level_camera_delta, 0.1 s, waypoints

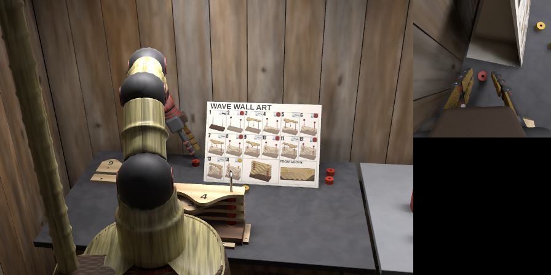R -93 947 1688, 42 90 3, 8 0 -100, 49. Camera 1015, -2 47 88, 100 4 0

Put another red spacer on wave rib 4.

R500530500500500501500
